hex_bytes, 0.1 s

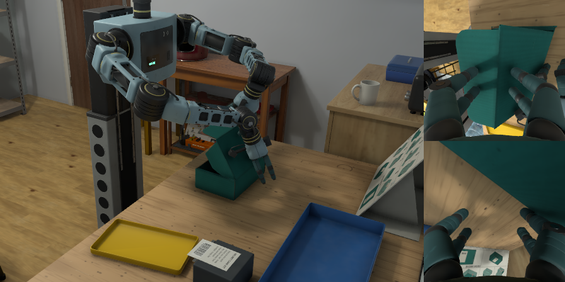R 200 716 1331, 37 91 16, -14 -12 98, 80, tips 18 -48 131, 19 48 131, -19 48 131, -19 -48 131. L 99 591 1426, -34 92 21, 79 40 -47, 50, tips 19 33 131, 19 -33 131, -19 -33 131, -19 33 131. Base. Camera 798, 1 42 91, 100 -3 0

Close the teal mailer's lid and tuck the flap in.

8008008008008008004758008008008008008008008008008008008008047C18896B78027FE8E1800800800800800800800800800800800800800800800
